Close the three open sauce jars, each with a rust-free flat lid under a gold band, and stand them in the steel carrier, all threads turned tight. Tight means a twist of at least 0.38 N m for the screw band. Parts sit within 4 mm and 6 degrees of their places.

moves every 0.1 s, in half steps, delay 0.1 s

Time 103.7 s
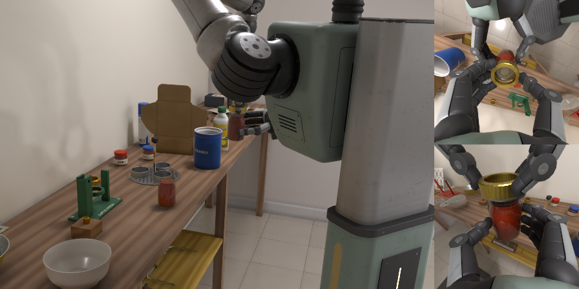C517 R520586591404521480480500598047t500467644i523532647m500532647r477532647e664568596 L518567590499600502502502400045t500530644i523475646m500466647r477476646e471473534

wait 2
L500500497502500501500
hold
L500502497
L498504499
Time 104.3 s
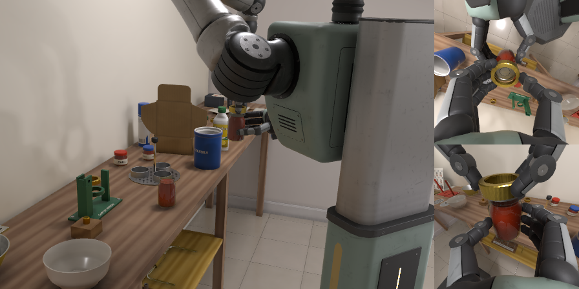C517 R520586591404521480480500598047t500467644i523532647m500532647r477532647e664568596 L518567590499600503502503400045t500530644i523475646m500466647r477476646e471473534

L497504497
L498504496
L499506494
L501508496
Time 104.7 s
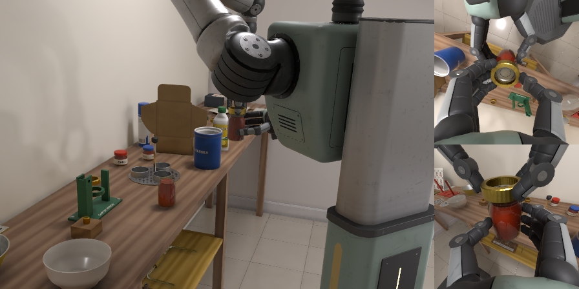C517 R520587591404521480479500598047t500467644i523532647m500532647r477532647e664568596 L518568590499600503502503400045t500530644i523475646m500466647r477476646e471474534

L500508497
L498508496
hold
Li500512497m500526492r500511497
